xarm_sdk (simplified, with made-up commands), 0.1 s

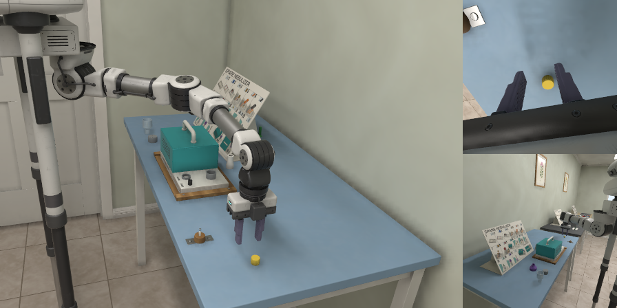R 495 -622 893, 0 0 -100, 98 -18 0, 42. Base. Camera -13 -1290 1490, 50 76 -41, 85 -52 7
arm.set_servo_cartesian([495.1, -622.0, 893.1, 179.9, 0.2, 79.4])
arm.set_gripper_position(326)
base.move(0.0, 0.0, 0.0)

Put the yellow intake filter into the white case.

arm.set_servo_cartesian([495.1, -621.8, 893.4, 179.9, 0.2, 79.4])
base.move(0.0, -2.6, 0.0)
